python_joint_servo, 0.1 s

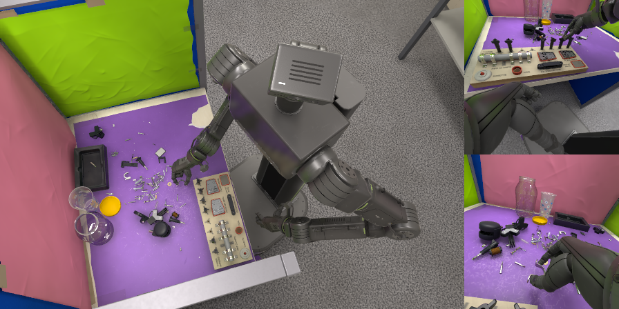R joints -36 14 -17 120 -28 -43 84, 318 -156 42, 31 38 -87, 78 -62 1, 11, tips 13 22 105, 12 55 106, 6 37 57, -8 35 51, -18 34 45. L joints -48 41 -17 126 45 -42 19, 119 127 41, -48 -49 -73, -88 30 38, 81, tips 13 10 103, 18 -89 104, 3 -90 105, -11 -90 102, -24 -88 86. Torso joints 806. Base. Camera 457 249 1385, -25 -26 -93, -79 61 4
right.servo_j([-0.630, 0.245, -0.294, 2.103, -0.488, -0.750, 1.474])
right.gripper.move(0.011)
right.move_thumb(0.013, 0.022, 0.105)
right.move_index(0.012, 0.055, 0.106)
right.move_middle(0.006, 0.037, 0.057)
right.move_ring(-0.008, 0.035, 0.051)
right.move_little(-0.018, 0.034, 0.045)
left.servo_j([-0.838, 0.722, -0.303, 2.199, 0.789, -0.737, 0.333])
left.gripper.move(0.081)
left.move_thumb(0.013, 0.010, 0.103)
left.move_index(0.018, -0.089, 0.104)
left.move_middle(0.003, -0.090, 0.105)
left.move_ring(-0.011, -0.090, 0.102)
left.move_little(-0.024, -0.088, 0.086)
torso.move(0.806)
base.move(0.000, 0.000, 0.000)

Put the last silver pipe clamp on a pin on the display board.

right.servo_j([-0.639, 0.250, -0.292, 2.136, -0.485, -0.760, 1.469])
right.gripper.move(0.000)
right.move_thumb(0.013, 0.029, 0.103)
right.move_index(0.014, 0.049, 0.104)
right.move_little(-0.018, 0.034, 0.046)
